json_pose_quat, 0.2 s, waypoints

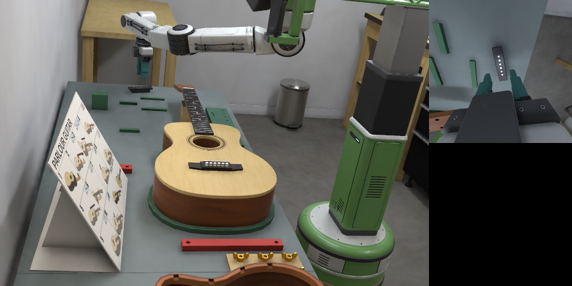R 783 -447 942, 0 0 -100, 27 -96 0, 42. Base. Camera 912 1689 1624, -20 -89 -41, -98 16 12
{"arm": {"position": [0.783, -0.447, 0.942], "rotation": [0.000, -0.991, -0.136, 0.001], "gripper": 0.042}, "base": [0.000, 0.000, 0.000]}

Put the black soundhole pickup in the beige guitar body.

{"arm": {"position": [0.785, -0.446, 0.928]}}
